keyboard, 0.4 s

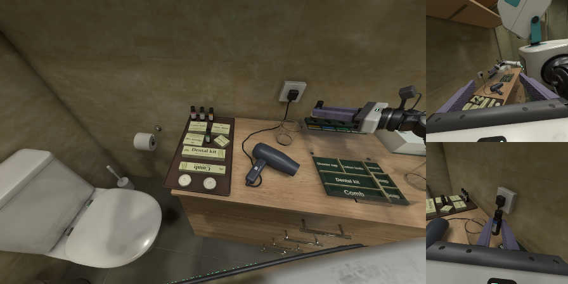R 407 334 468, -60 35 71, 76 -1 65, 24. L -282 106 54, 94 7 35, 34 9 -94, 128. Base. Camera 489, 0 74 67, 100 0 0

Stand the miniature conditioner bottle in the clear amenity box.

R> d79 f30 w28 i2 e5 j3 x3
